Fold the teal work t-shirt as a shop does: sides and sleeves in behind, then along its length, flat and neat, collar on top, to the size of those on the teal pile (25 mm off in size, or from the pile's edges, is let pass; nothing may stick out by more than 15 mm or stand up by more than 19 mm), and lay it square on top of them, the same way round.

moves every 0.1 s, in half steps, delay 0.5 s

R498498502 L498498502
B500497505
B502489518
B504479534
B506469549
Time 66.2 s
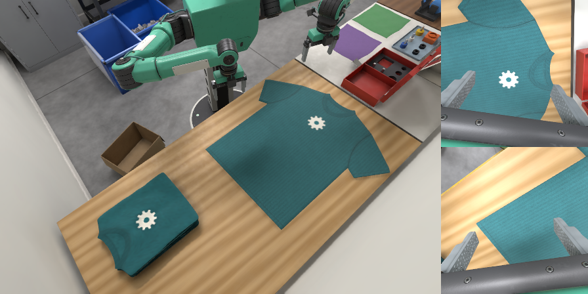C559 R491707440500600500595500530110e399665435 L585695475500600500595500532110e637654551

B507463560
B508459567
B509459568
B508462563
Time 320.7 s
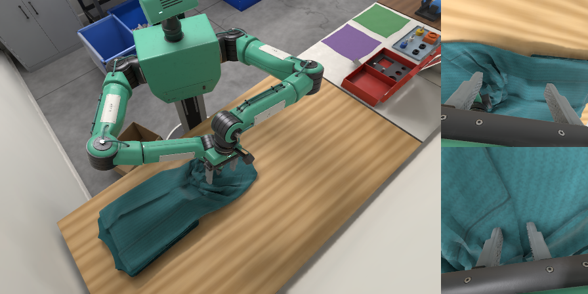C559 R470767380500600500587500450036e385680361 L483703344486596475423474442090e558666419

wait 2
R496500502500500500493
R494500504
R494498504500500500497
R496498504500500500492
R496500504
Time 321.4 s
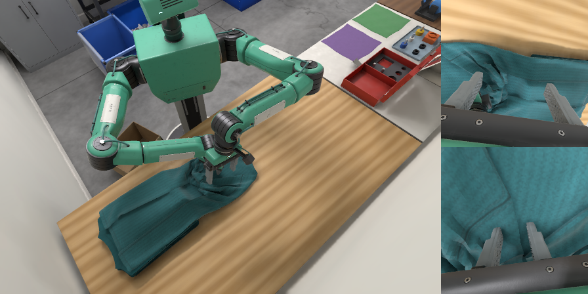C559 R470767380500600500587500450036e385680361 L483703344486596475423474442090e558666419

R494500504500500500495
R494498506
R494498506500500500495
hold
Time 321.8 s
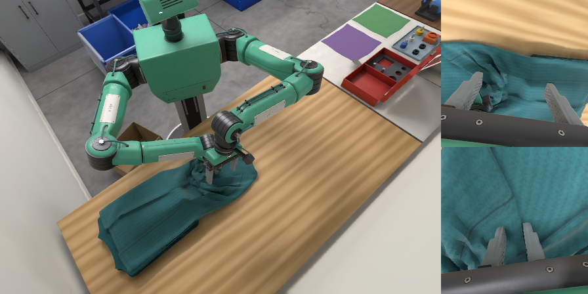C559 R469766380500600500587500450021e384680361 L483703344486596475423474442090e558666419

R494500504498500500496
R492500506
R492498506500500500497
R494498504
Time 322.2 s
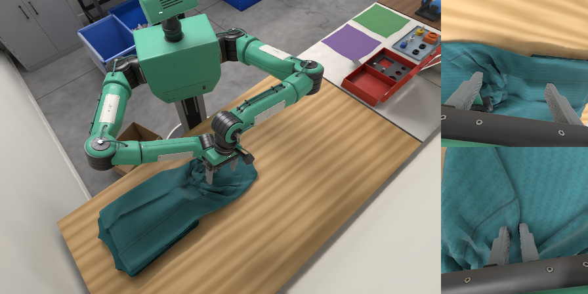C559 R468766381500600500587500450011e384680361 L483703344486596475423474442090e558666419

hold
hold
hold
R500494504500498498500
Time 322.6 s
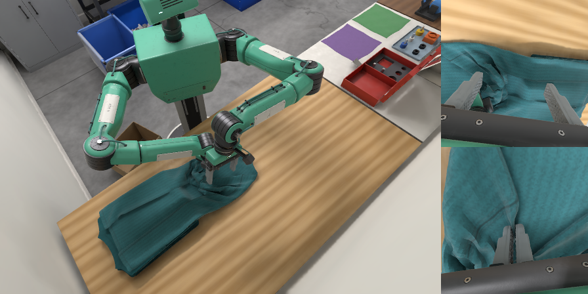C559 R467767382500600499587500450004e383680361 L483703344486596475423474442090e558666419

R502488506500494498500
R501480510500490500500
R503474512500488500500
R507474516500484500500
R509476521500480500500
R511478525500476500500
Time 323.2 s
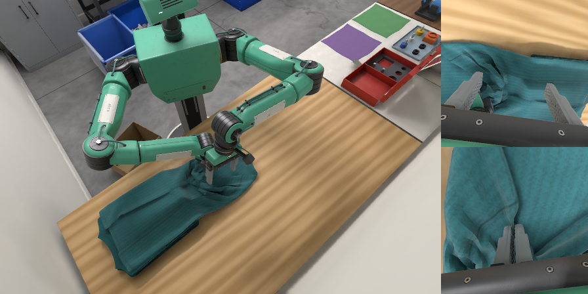C559 R467766382500600500587500451004e382680361 L483703344486596475423474442090e558666419

R512480527500472500500
R514484529500472500500
R516486529500472498500
R517494525500472498500
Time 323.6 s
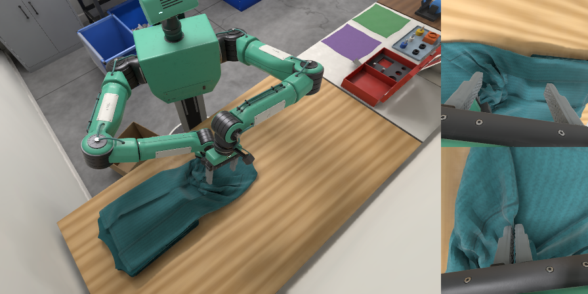C559 R468761384500600500591500459004e383677361 L483703344486596475423474442090e558666419

R519502521500472500500
R517510517500474500500
R513514513500478500500
R509516511500484500500e516508501
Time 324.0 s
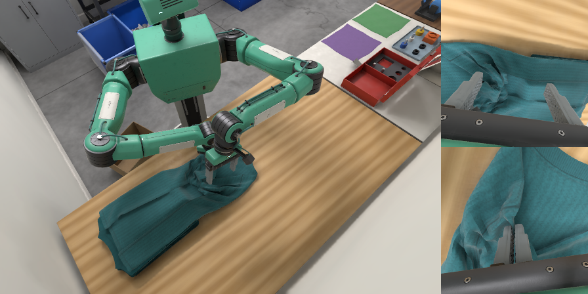C559 R470757389500600500597500478004e386675361 L483703344486596475423474442090e558666419

R508512508500488500500
hold
hold
hold
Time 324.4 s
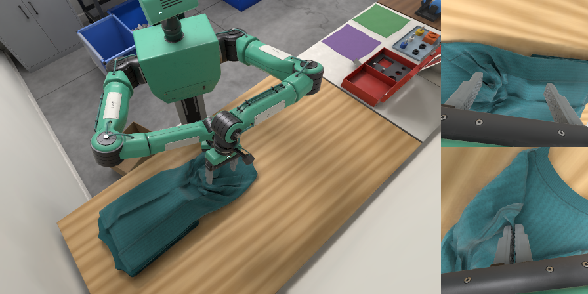C559 R475758394501600500600499498004e391676362 L483703344486596475423474442090e558666419

hold
hold
R498500500
hold
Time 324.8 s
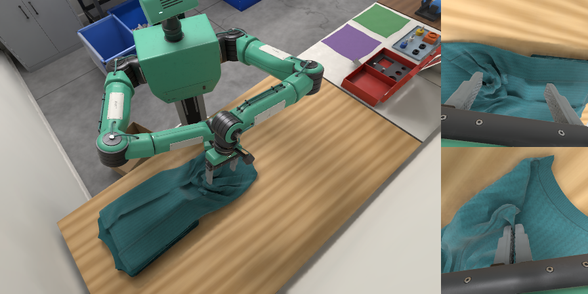C559 R476760395500600500600500507004e394677362 L483703344486596475423474442090e558666419

hold
R498498502
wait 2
R498492504500502500500
R498484508500504500500
R495476512500508500500
R491470514500510500500
R487466517500514500500
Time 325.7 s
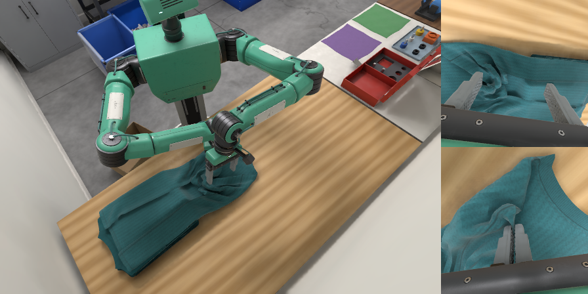C559 R476761395500600500600500507004e394677362 L483703344486596475423474442090e558666419

R485464521500516500500
R481464523500518500500
R479464525500520500500
R476468529500522500500
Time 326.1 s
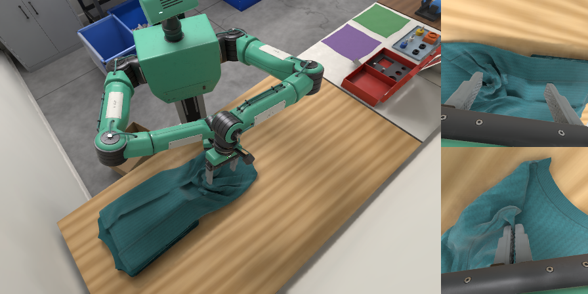C559 R475757397500600500600500502004e394676362 L483703344486596475423474442090e558666419

R474472531500522500500
R472478532500520500500
R470484532500520502500e490480503
R470486532500520502500
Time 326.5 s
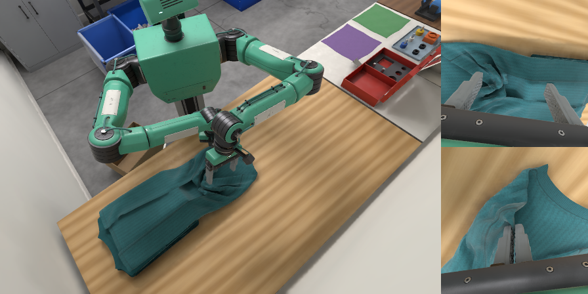C559 R472749401500600500599500490004e391671362 L483703344486596475423474442090e558666419

R470490534500520500500
R468492536502520500500
R468494536502520500500
R470500534500514500500
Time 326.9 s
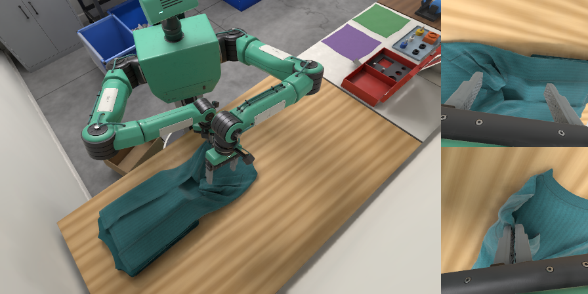C559 R467744407500600500597499474004e389667363 L483703344486596475423474442090e558666419

R472508534500510500500
R474512531500508500500
R478514527500506500500
R483512521
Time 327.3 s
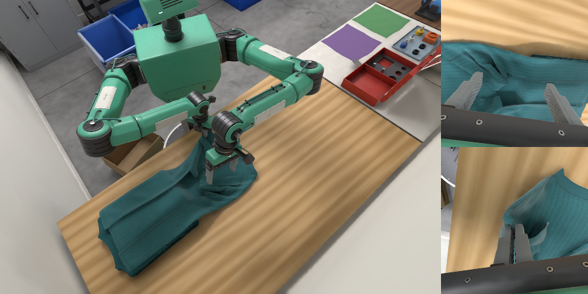C559 R460742414500600500592500460004e387663364 L483703344486596475423474442090e558666419

R489510515500502500500
R494504508
hold
hold
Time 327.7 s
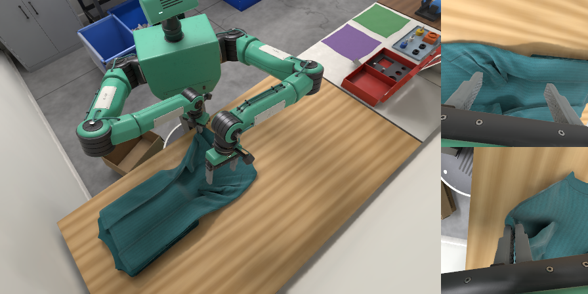C559 R454744421500600500588500453004e387663364 L483703344486596475423474442090e558666419

hold
hold
hold
hold
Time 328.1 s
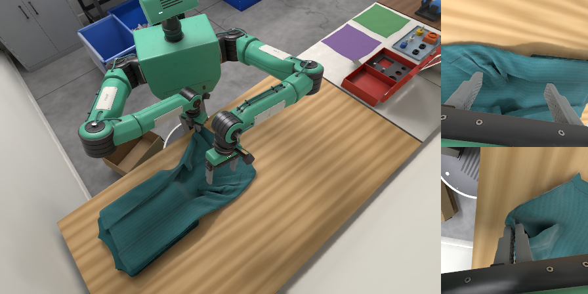C559 R452746423500600500588500452004e387664364 L483703344486596475423474442090e558666419

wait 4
R498500504 L500502506502496500492
R498502504 L500506508504492500500
R498502506e500498500 L497512512506486500492
R498504506e500498500 L497518518508482500500
R496504508 L495524522510478501492
R494506508 L495528524512474499500
R494508508500502500500 L492532526514472499492
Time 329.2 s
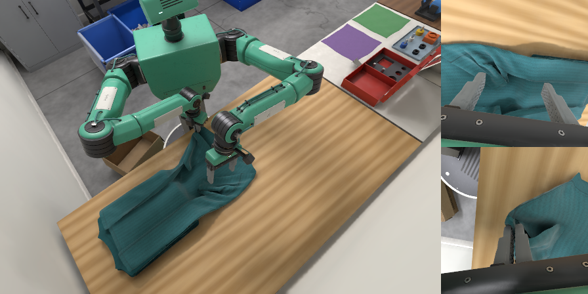C559 R452746423500600500588500452004e387664364 L483704344486596476425474440082e558666419

R494510508 L491534525514474501500
R496510508 L489536525512474501492
R496512508 L487538525512474501500
R496512508 L485540525512474501500e489508489
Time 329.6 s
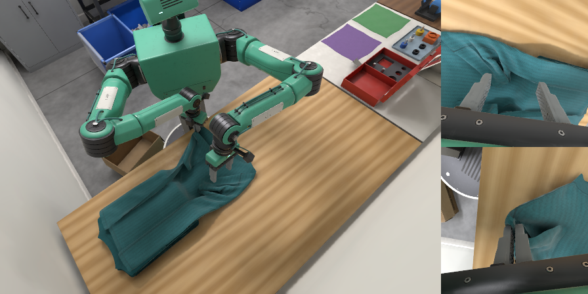C559 R452747424500600500588500452004e388664364 L482708348489597480434478428066e558667419

R494512508 L484542527512474499500e489510489
R494512508 L482542527510472499500e491516489
R494514508 L481546525508472498492e491518489
R495514510 L479548525504472496500
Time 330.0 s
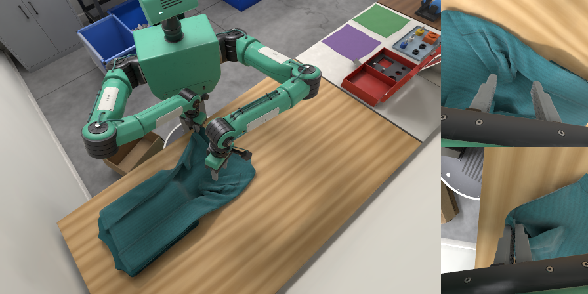C559 R451750425500600500587500451004e389665364 L480716353492599488450486414050e557669417

R495516510 L478552527504472496496
R494518508 L474554529504470496500
R494520508 L474556529504470496500
R494518508 L475552525504474496500
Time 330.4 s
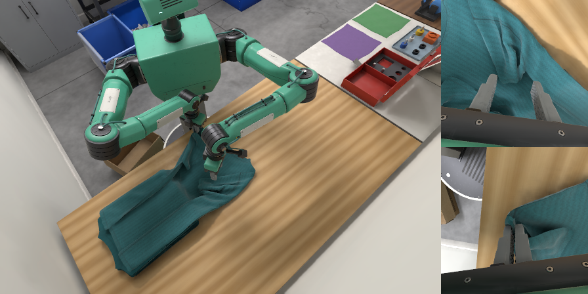C559 R450753427500600500587500451004e390667363 L477726358494600495469493405042e555672415

R496516506 L477548525504478498500
R498512504 L481536519502484498500
R498508504 L487524513502490498500e490506493
R498504504 L494512508502494500500
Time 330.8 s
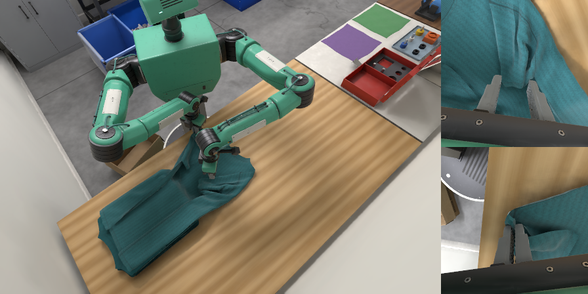C559 R449757428500600500587500451004e392670363 L472738364498600497490497400038e552676413

hold
hold
L500498502
hold
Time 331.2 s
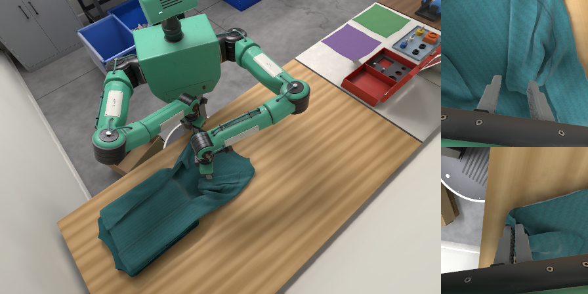C559 R448760429500600500587500451004e393673362 L467747368500600500505500400038e549680410

hold
R500502502500500500520 L494502504
R500504502 L486508503
L478516503
R498502502 L476520503498500500500
R498498502 L478524505
R500492502500500502512 L482526505
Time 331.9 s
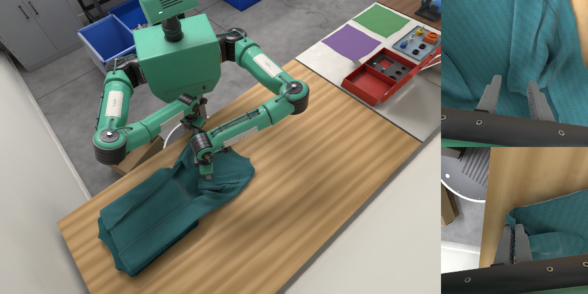C559 R448761429500600500587500451004e393674362 L467748368500600500507500400038e548680410

R500478500 L486528503
R500464498 L488526501
R498454498e478464503 L492522502
R498454498e476464503 L494518504
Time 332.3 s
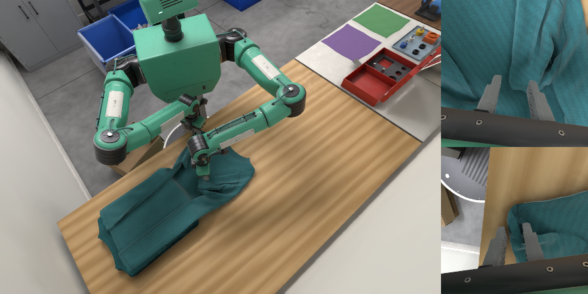C559 R448762429500600500587500451024e393674362 L463752369500600500507500400038e545682408

R500460498e480472503 L498514502
R500470500e486480503 L500508500
R500484500
R500494502 L500500502
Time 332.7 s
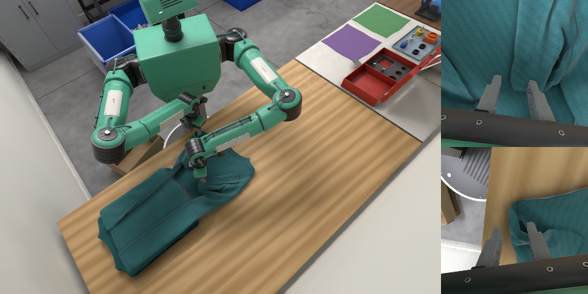C559 R448757428499600500587501451036e392671363 L460758369500600500507500400038e542686406

hold
hold
hold
L500502502
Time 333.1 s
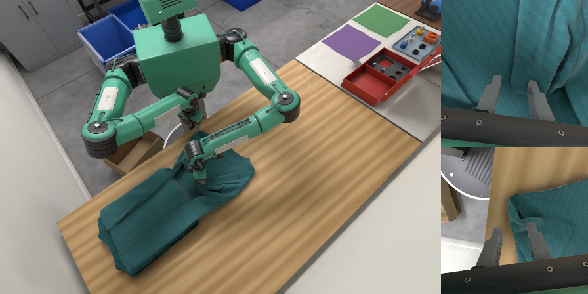C559 R448749428499600500587501451036e389665364 L459761369500600500507500400038e542688406

L500506502
L500508502
L500508502
L500508502
L500508502
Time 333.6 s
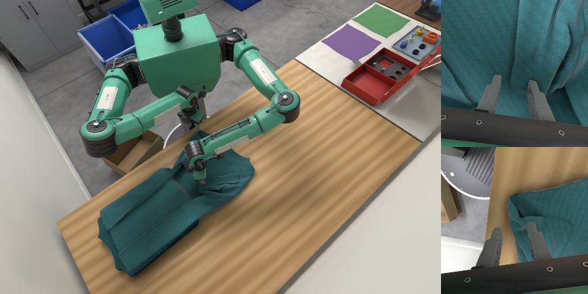C559 R448748428499600500587501451036e389664364 L459762369500600500507500400038e542688406

L500508502
L500506502
L500506502
L498508502
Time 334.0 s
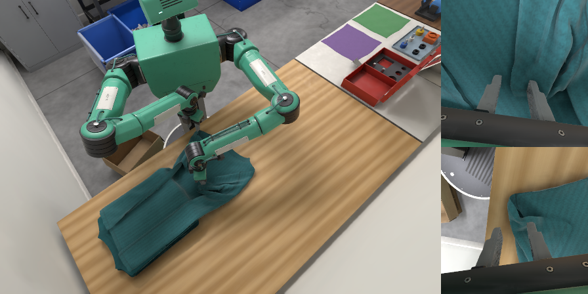C559 R448748428499600500587501451036e389664364 L459764369500600500507500400038e542689406

L498508502
L500508502
L500508502
L500498502
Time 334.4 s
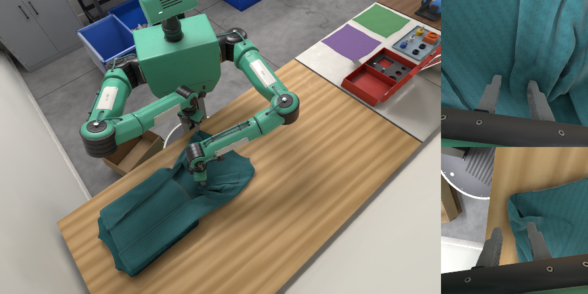C559 R448748428499600500587501451036e389664364 L459765369500600500507500400038e541690406

hold
hold
hold
hold
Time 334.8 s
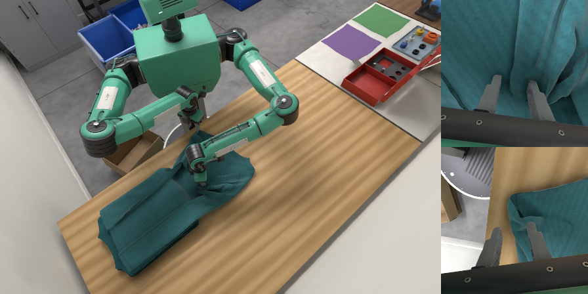C559 R448748428499600500587501451036e389664364 L459767369500600499507499400038e541691406

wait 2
L500500500500500500495
L500500498
L500498496500500500492
L500498496500500500492
L500500496500500500492
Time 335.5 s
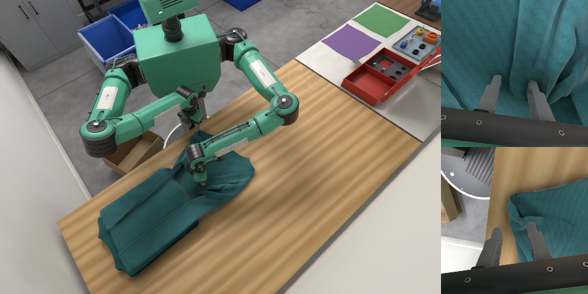C559 R448748428499600500587501451036e389664364 L459767369500600499507499400038e541691406

L500500496500500500492
L500498496
L500498496500500500493
L500500496
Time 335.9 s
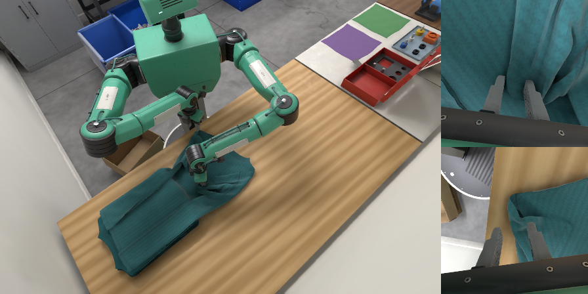C559 R448748428499600500587501451036e389664364 L459767368500600499507499400025e541691406

L500500496500500500496
L500498494
L500498492500500500497
hold
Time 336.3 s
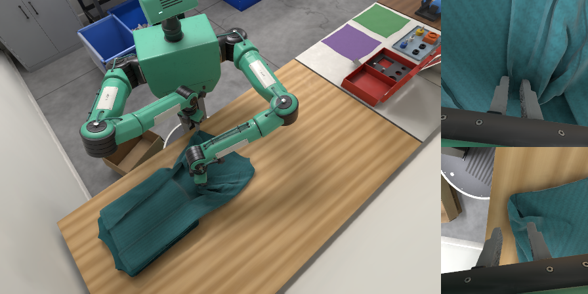C559 R448748428499600500587501451036e389664364 L459767367500600499507499400011e541691405

hold
hold
hold
L502492502
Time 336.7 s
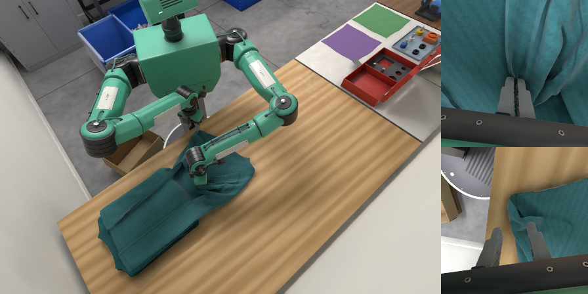C559 R448748428499600500587501451036e389664364 L459767365500600499507499400003e540692405

L504482502
L506468504
L510458505
L514450503
R500498502500500498500 L518446503
R500498500 L520444501502498498500e516468509
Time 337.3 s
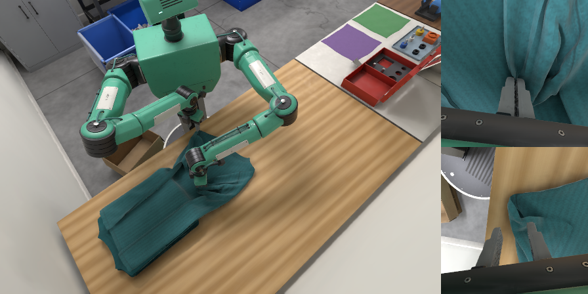C559 R448748428499600500587501451036e389664364 L459766365500600500507500400003e540691405

L522442499502494500500e517468511
R500500500 L528440496500492500500e519468513
R502500498 L532440494500494500500e521470515
R502498496 L535440492500494500500
